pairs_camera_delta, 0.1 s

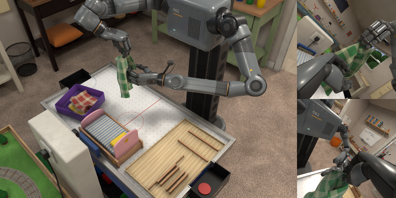R -103 -208 1203, 25 71 66, 96 -7 -29, 0, tips 15 37 124, 24 51 125, 6 50 126, -13 47 121. L -70 -148 1306, -59 -54 60, 80 -43 41, 26, tips 17 -25 124, 25 -68 125, 6 -68 124, -14 -68 121. Base. Camera 1070, -4 -72 -69

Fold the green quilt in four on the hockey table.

R: position x=+0 y=+0 z=+0 thumb thumb_x=+5 thumb_y=+27 thumb_z=-11 index index_x=-1 index_y=-17 index_z=-8 middle middle_x=+0 middle_y=-10 middle_z=-5 ring ring_x=+0 ring_y=+1 ring_z=+0 | L: position x=+0 y=+0 z=+0 rotation rx=+0.0 ry=+0.1 rz=+0.1 thumb thumb_x=+0 thumb_y=+0 thumb_z=+0 index index_x=+0 index_y=+1 index_z=+0 middle middle_x=+0 middle_y=+0 middle_z=+0 ring ring_x=+0 ring_y=+0 ring_z=+0 | base forward=+0 left=+0 turn_left=+0.0
